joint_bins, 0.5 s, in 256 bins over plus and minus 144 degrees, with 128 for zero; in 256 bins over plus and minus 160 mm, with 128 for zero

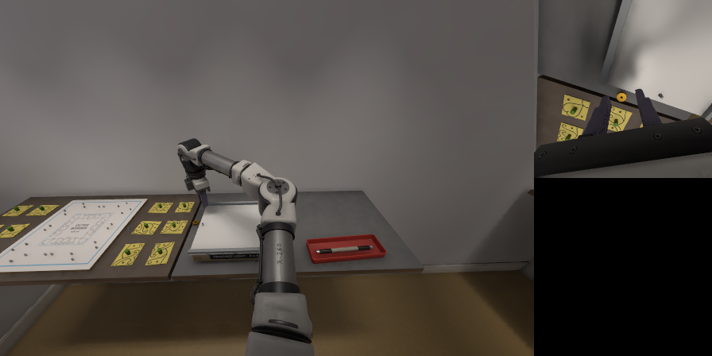R joints 9 98 -88 67 -83 95 -68, 815 268 119, 0 0 -100, -81 -59 0, 40. Torso joints 627. Base. Camera 259 1 589, 84 1 -54, 1 -100 0

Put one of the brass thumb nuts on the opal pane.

124 128 128 126 128 128 125 92 128 128 128 128
